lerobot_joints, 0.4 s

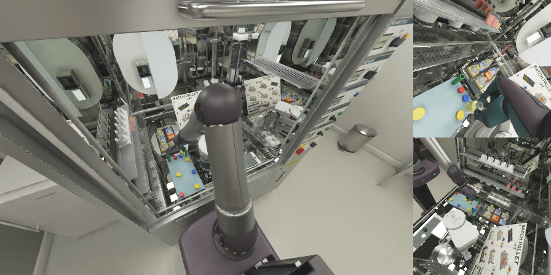R joints 3 29 6 112 26 1 -48, 563 34 137, 5 -16 -99, 94 34 -1, 8, tips 15 28 124, 16 59 126, 7 45 63, -10 42 56, -22 42 51. Torso joints 748. Base. Camera 16 120 785, 63 -29 -72, -42 -91 0
{"j1.pos": 3.3, "j2.pos": 29.4, "j3.pos": 6.4, "j4.pos": 112.0, "j5.pos": 26.2, "j6.pos": 1.4, "j7.pos": -48.0, "grip.pos": 8, "thumb_x.pos": 15.2, "thumb_y.pos": 28.4, "thumb_z.pos": 124.3, "index_x.pos": 15.7, "index_y.pos": 58.6, "index_z.pos": 125.6, "middle_x.pos": 6.9, "middle_y.pos": 44.5, "middle_z.pos": 62.8, "ring_x.pos": -9.9, "ring_y.pos": 42.1, "ring_z.pos": 56.2, "little_x.pos": -22.2, "little_y.pos": 42.0, "little_z.pos": 51.2, "t1.pos": 747.5, "forward.pos": 0.0, "left.pos": 0.0, "turn_left.pos": 0.0}

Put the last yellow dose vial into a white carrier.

{"j1.pos": -7.1, "j2.pos": 42.2, "j3.pos": -6.0, "j4.pos": 87.1, "j5.pos": 25.3, "j6.pos": 13.9, "j7.pos": -41.8, "grip.pos": 0, "thumb_x.pos": 16.1, "thumb_y.pos": 39.8, "thumb_z.pos": 121.4, "index_x.pos": 17.5, "index_y.pos": 47.1, "index_z.pos": 121.8, "middle_x.pos": 6.9, "middle_y.pos": 44.6, "middle_z.pos": 62.5, "ring_x.pos": -10.0, "ring_y.pos": 42.3, "ring_z.pos": 55.9, "little_x.pos": -21.7, "little_y.pos": 41.6, "little_z.pos": 51.4, "t1.pos": 747.5, "forward.pos": -0.1, "left.pos": -0.2, "turn_left.pos": 0.0}
